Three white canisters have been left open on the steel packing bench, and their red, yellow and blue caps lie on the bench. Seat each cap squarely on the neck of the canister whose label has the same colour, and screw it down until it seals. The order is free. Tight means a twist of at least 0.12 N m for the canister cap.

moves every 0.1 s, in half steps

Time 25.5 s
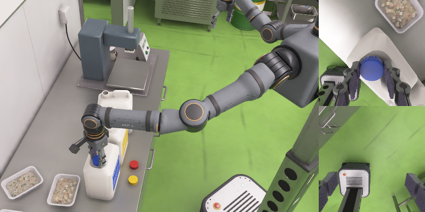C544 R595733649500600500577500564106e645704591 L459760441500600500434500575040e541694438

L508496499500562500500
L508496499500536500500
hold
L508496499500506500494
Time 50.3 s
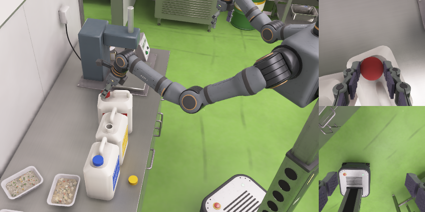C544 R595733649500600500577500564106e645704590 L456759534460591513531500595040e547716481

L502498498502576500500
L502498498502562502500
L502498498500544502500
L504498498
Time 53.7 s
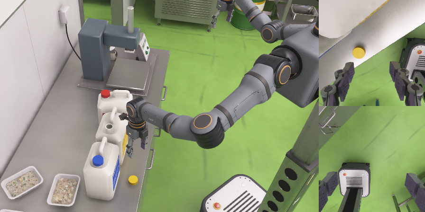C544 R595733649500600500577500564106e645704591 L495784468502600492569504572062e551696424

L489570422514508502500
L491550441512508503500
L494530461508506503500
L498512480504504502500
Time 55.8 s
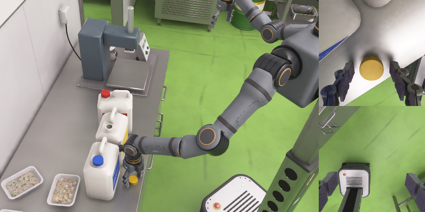C544 R595733649500600500577500564106e645704591 L492814456500600500571500571060e560717433

L502496498500500500460
L502496498500500500460
L502496498500500500461
hold
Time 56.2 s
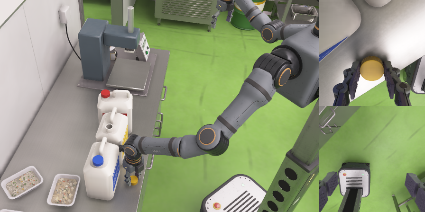C544 R595733649500600500577500564106e645704591 L492814456500600500571500571039e560717433

hold
hold
hold
L504480500
L506458501
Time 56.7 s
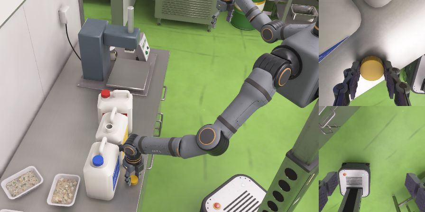C544 R595733649500600500577500564106e645704591 L492812456500600500571500571039e560717433

L513428510496502496500
L526406521493504491500
L534386534486504484500
L535374542478506479500
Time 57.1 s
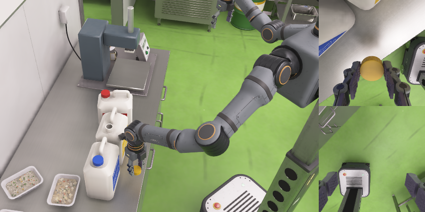C544 R595733649500600500577500564106e645704591 L495796461505600495572500569039e557706425

L517364544474506481500
L493360543476504485500
L469360541481500492500
L451362539
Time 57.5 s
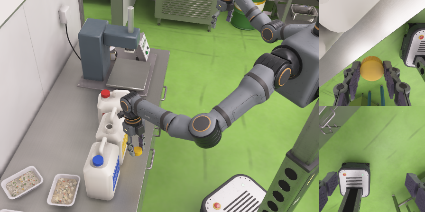C544 R595733649500600500577500564106e645704591 L493773468512597481574504567039e550701429

L439368541498498498500
L428374544508498501500
L420386551518500504500
L411400556523500509500
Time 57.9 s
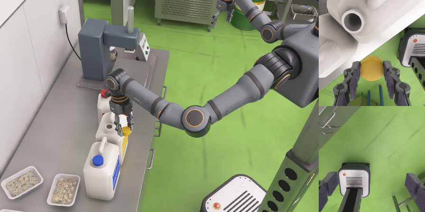C544 R595733649500600500577500564106e645704591 L480753476512598487573500568039e544703440

L406424562524500515500
L406448562522500519500
L421470553516500520500
L443486540508500517500
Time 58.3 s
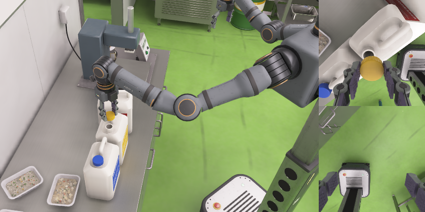C544 R595733649500600500577500564106e645704591 L466745485505600498573498568039e538702456

L469494523
hold
hold
hold
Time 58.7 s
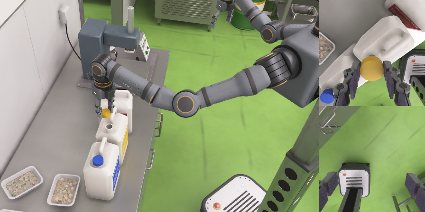C544 R595733649500600500577500564106e645704591 L461744488500600499573500568039e537701460

L504498500
hold
L507502495
L513506489502500500500
L520518480
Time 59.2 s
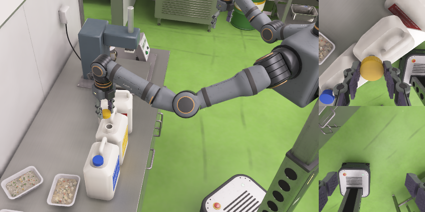C544 R595733649500600500577500564106e645704591 L462745487500600500573500568039e538702459

L523528476502502500500
L523536478
L516538486
L511532493
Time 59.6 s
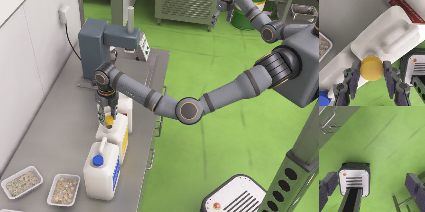C544 R595733649500600500577500564106e645704591 L465751484500600500574500568039e540704452

L506524497
L506518499
L504514498
L504512498
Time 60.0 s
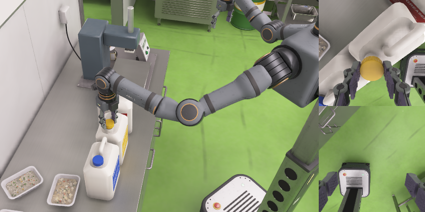C544 R595733649500600500577500564106e645704591 L465755484500600500574500568039e541705452

L504512498
hold
hold
hold
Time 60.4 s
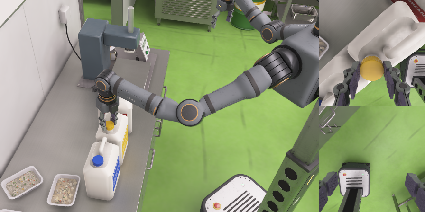C544 R595733649500600500577500564106e645704591 L465757484500600500574500568039e541705452

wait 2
L504502498
L504508500
L504514500
L502512500500502500500
